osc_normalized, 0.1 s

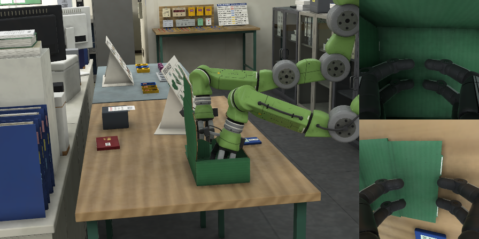R 576 -230 9, 0 27 -96, 2 -96 -27, 48, tips 19 -29 131, 18 35 132, -18 35 132, -18 -30 131. L 576 68 7, 34 1 -94, 2 -100 0, 13, tips 19 15 131, 18 -14 130, -18 -15 130, -18 13 130. Base. Camera 789 1611 605, -6 -96 -26, -100 7 -4

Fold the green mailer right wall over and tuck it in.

[-0.001, 0.003, 0.030, 0.049, -0.002, -0.001, 0.48, 0.000, 0.000, 0.000, 0.000, -0.006, 0.000, 0.000, -0.008, -0.001, 0.000, 0.000, 0.000, 0.000, 0.000, 0.000, 0.000, 0.000, 0.000, 0.79, 0.000, 0.000, 0.000, 0.000, 0.000, 0.000, 0.000, -0.009, 0.005, 0.000, 0.000, 0.000, 0.000, 0.000, 0.001]
